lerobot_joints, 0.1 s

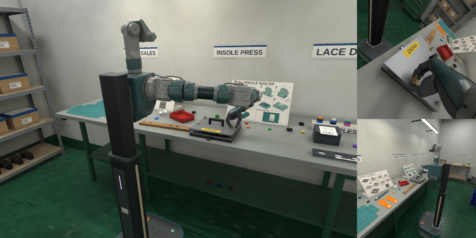R joints 76 74 -89 76 126 -84 -104, 451 -398 67, 0 0 -100, -18 98 0, 15, tips 14 33 124, 24 62 125, 6 64 125, -10 43 56, -22 42 51. Torso joints 716. Base. Camera -795 -733 603, 81 47 -35, 49 -87 -4
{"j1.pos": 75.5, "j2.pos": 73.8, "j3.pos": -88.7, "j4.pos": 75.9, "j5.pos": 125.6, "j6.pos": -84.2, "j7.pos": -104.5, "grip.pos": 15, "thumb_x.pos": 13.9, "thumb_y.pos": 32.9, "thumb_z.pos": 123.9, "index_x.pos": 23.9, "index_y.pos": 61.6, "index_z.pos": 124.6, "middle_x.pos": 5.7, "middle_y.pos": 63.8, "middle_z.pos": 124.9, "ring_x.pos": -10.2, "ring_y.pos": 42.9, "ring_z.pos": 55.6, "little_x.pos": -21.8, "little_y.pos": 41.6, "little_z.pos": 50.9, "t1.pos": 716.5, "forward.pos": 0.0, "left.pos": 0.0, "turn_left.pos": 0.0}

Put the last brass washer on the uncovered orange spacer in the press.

{"j1.pos": 75.1, "j2.pos": 73.6, "j3.pos": -88.8, "j4.pos": 76.1, "j5.pos": 125.6, "j6.pos": -83.6, "j7.pos": -104.5, "grip.pos": 0, "thumb_x.pos": 15.3, "thumb_y.pos": 47.7, "thumb_z.pos": 118.8, "index_x.pos": 22.8, "index_y.pos": 54.3, "index_z.pos": 122.3, "middle_x.pos": 5.6, "middle_y.pos": 55.2, "middle_z.pos": 121.4, "ring_x.pos": -10.4, "ring_y.pos": 43.2, "ring_z.pos": 55.2, "little_x.pos": -21.1, "little_y.pos": 40.7, "little_z.pos": 51.6, "t1.pos": 716.5, "forward.pos": 0.1, "left.pos": 0.0, "turn_left.pos": 0.0}
